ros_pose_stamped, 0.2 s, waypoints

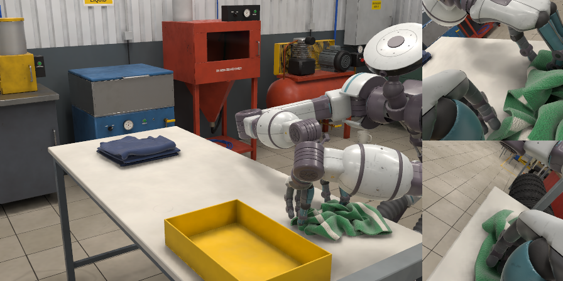R 598 118 22, -1 5 -100, 1 100 5, 34, tips 21 29 153, 30 83 155, 6 83 155. L 784 145 35, -2 -3 -100, 42 91 -4, 22, tips 21 -37 153, 30 -77 155, 6 -81 154. Base. Camera 1694 1079 658, -52 -81 -29, -84 54 -1
right_pose: {position: {x: 0.5983, y: 0.1176, z: 0.0221}, orientation: {x: -0.004, y: -1.000, z: -0.024, w: 0.007}}
right_gripper: {position: 0.0338}
right_thumb: {thumb_x: 0.0214, thumb_y: 0.0289, thumb_z: 0.1534}
right_index: {index_x: 0.0300, index_y: 0.0835, index_z: 0.1545}
right_middle: {middle_x: 0.0058, middle_y: 0.0826, middle_z: 0.1547}
left_pose: {position: {x: 0.7838, y: 0.1451, z: 0.0355}, orientation: {x: -0.215, y: -0.977, z: 0.018, w: 0.005}}
left_gripper: {position: 0.0216}
left_thumb: {thumb_x: 0.0211, thumb_y: -0.0369, thumb_z: 0.1533}
left_index: {index_x: 0.0298, index_y: -0.0769, index_z: 0.1550}
left_middle: {middle_x: 0.0057, middle_y: -0.0808, middle_z: 0.1542}
base: {forward: 0.0000, left: 0.0000, turn_left: 0.000}

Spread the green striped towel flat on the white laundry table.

right_pose: {position: {x: 0.5983, y: 0.1212, z: 0.0190}, orientation: {x: -0.004, y: -0.999, z: -0.032, w: 0.008}}
right_gripper: {position: 0.0148}
right_thumb: {thumb_x: 0.0214, thumb_y: 0.0339, thumb_z: 0.1532}
right_index: {index_x: 0.0299, index_y: 0.0783, index_z: 0.1545}
right_middle: {middle_x: 0.0058, middle_y: 0.0775, middle_z: 0.1547}
left_pose: {position: {x: 0.7838, y: 0.1450, z: 0.0350}, orientation: {x: -0.215, y: -0.977, z: 0.015, w: 0.007}}
left_gripper: {position: 0.0136}
left_thumb: {thumb_x: 0.0211, thumb_y: -0.0408, thumb_z: 0.1533}
left_index: {index_x: 0.0298, index_y: -0.0709, index_z: 0.1550}
left_middle: {middle_x: 0.0057, middle_y: -0.0763, middle_z: 0.1548}
base: {forward: 0.0001, left: -0.0001, turn_left: 0.000}
